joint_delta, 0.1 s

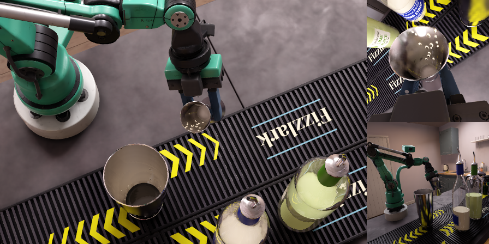R joints -21 -19 110 -28 79 99, 270 15 170, 35 -36 -87, -92 -30 -25, 28. Camera 365 -300 1026, -13 32 -94, 93 37 -1

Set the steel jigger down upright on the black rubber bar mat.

R433624623418570524472
